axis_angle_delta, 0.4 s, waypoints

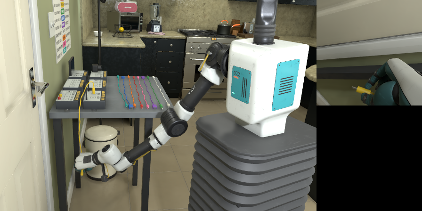R 504 -520 562, -4 -65 -76, 97 -22 13, 0, tips 15 36 125, 16 59 126, 7 44 74, -10 40 66, -22 39 60. Base. Camera 736 671 1338, -43 -83 -34, -90 44 6

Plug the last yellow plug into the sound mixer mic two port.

position: -0.1 0.3 1.3; gripper: 0.0; thumb: 0.1 1.5 -0.6; index: 0.2 -1.4 -0.6; middle: 0.0 0.0 -0.4; ring: 0.0 0.0 -0.5; little: 0.1 0.1 -0.4
base: 0.0 0.0 0.0
